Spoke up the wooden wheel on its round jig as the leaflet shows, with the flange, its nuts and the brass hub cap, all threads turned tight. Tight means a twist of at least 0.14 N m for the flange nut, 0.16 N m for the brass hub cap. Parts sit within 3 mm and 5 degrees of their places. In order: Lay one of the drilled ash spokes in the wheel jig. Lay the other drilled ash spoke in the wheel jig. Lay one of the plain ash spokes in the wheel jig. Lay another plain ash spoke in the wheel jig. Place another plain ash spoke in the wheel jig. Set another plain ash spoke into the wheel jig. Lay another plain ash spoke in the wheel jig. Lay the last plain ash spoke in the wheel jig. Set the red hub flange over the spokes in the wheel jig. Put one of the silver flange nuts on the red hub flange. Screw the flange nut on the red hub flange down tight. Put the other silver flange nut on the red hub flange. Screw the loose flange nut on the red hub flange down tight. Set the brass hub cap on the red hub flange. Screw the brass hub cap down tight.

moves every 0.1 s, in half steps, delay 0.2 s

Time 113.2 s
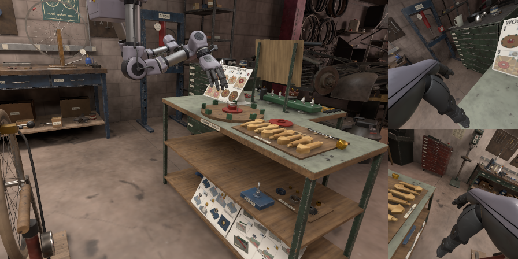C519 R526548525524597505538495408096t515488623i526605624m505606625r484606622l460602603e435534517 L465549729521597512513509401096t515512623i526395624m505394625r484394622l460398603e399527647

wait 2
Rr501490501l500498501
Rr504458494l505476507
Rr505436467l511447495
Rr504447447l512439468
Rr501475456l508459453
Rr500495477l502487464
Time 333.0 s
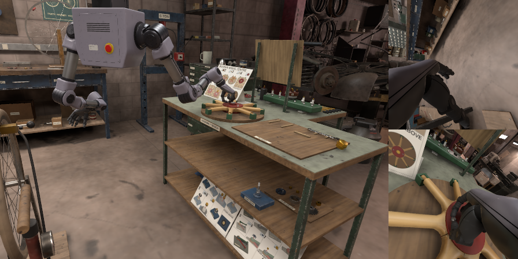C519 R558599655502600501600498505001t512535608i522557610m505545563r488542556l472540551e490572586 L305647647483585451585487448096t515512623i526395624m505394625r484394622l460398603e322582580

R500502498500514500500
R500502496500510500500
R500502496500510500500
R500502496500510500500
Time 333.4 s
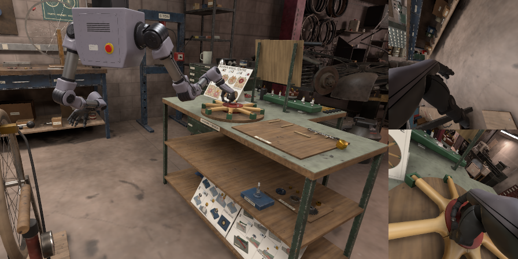C519 R558599655502600500599498489001t511535608i522557610m505545563r488542556l472540551e489571590 L305647647483585451585487448096t515512623i526395624m505394625r484394622l460398603e322582580

R500500496500510500500
R500502496500510500500
R500502496500510500500
R500500496500510500500
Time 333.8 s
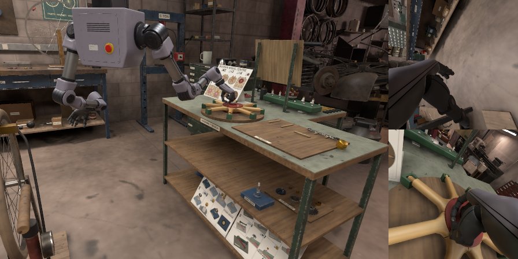C519 R558599655502600500598498483001t511535608i522557610m505545563r488542556l472540551e489571592 L305647647483585451585487448096t515512623i526395624m505394625r484394622l460398603e322582580

R500500496498510500500
R500502496498510500500t510519489
R500502496500512500500
R500502496500518500500
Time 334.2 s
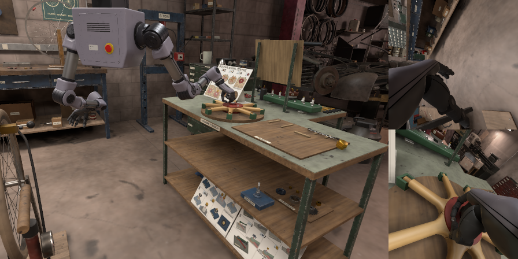C519 R558599655502600500597498476001t511535608i522557610m505545563r488542556l472540551e489570594 L305647647483585451585487448096t515512623i526395624m505394625r484394622l460398603e322582580

R500502496500524500500
R500500496500518500500
hold
hold
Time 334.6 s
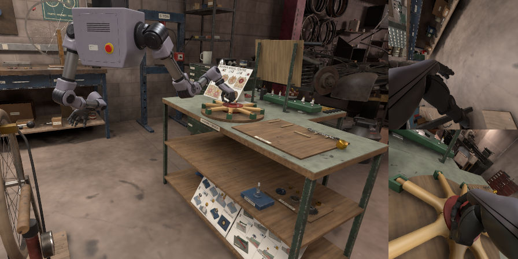C519 R558599655502600500594498465001t512535608i522557610m505545563r488542556l472540551e488568597 L305647647483585451585487448096t515512623i526395624m505394625r484394622l460398603e322582580

R500500498
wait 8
Rt505509496i499490494
Rt500499500i500499500
Ri500501500
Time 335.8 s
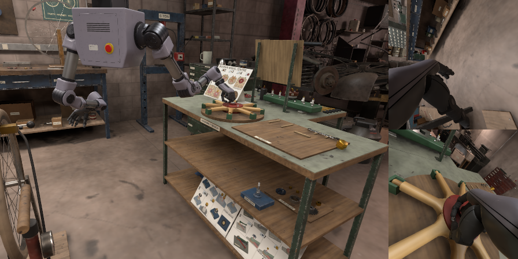C519 R558599655502600499592498462001t512535608i522557610m505545563r488542556l472540551e488568598 L305647647483585451585487448096t515512623i526395624m505394625r484394622l460398603e322582580

Rt500499500
Rt500499500i500502500
Rt500498500i500502500
Rt500496500i500504500
hold
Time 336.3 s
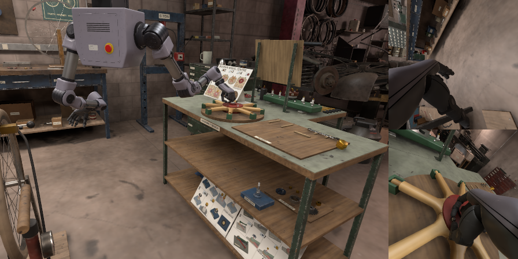C519 R558599654502600499592498461003t511534608i522559610m505545563r488542556l472540551e488568598 L305647647483585451585487448096t515512623i526395624m505394625r484394622l460398603e322582580

hold
R500500502t500499500
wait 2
Rt501501500m500499503r500499503l500499502
Rt503501500m500499507r500499505l501498505
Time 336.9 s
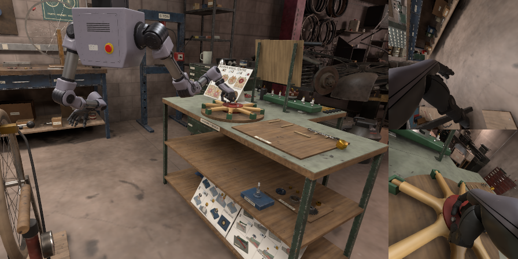C519 R558599655502600500592498461009t511530608i522562610m505545563r488542556l472540551e488568598 L305647647483585451585487448096t515512623i526395624m505394625r484394622l460398603e322582580

Ri500499499m500498508r500499505l501497506
Ri500500499m500500506r500499505l500499505
R500488498t501499500i500501499m500500504r500499505l500500503
R500470498t501499500i500501500l500500502
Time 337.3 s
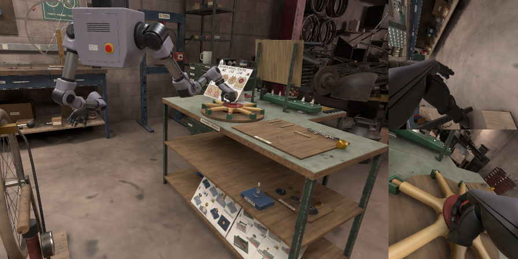C519 R558599655502600500592498461007t514531608i522562610m505543570r488541561l473537556e488568598 L305647647483585451585487448096t515512623i526395624m505394625r484394622l460398603e322582580

R502446498m500500502l500500502
R502424500r500500501
R500424500m500500501
R500438500
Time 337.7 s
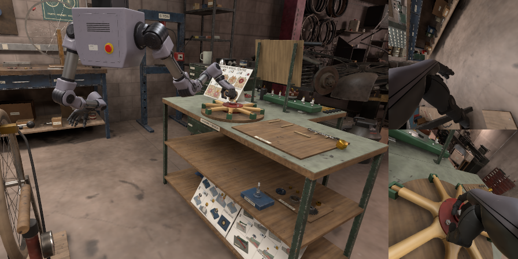C519 R558591654502600500592498461009t515530608i522563609m505543573r489540565l473538559e489567598 L305647647483585451585487448096t515512623i526395624m505394625r484394622l460398603e322582580

R500466500r500500501
R500484500
hold
hold
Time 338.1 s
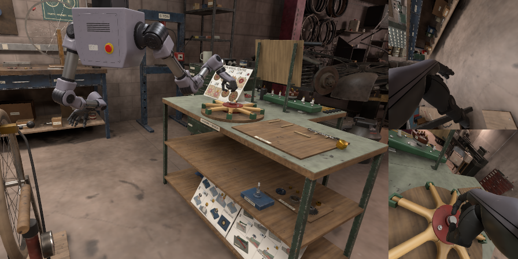C519 R558580654502600500592498461009t515530608i522563610m505543574r489540566l473538559e492564601 L305647647483585451585487448096t515512623i526395624m505394625r484394622l460398603e322582580

hold
B499497498
B495491494
B490481488
B484472482
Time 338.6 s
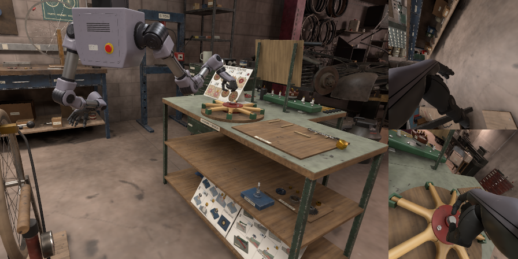C519 R558580653502600500592498461009t515530608i522563610m505543574r489540566l473538559e492564601 L305647647482585451585488448096t515512623i526395624m505394625r484394622l460398603e322582579

B479463477
B472457472
B466451467
B463448464
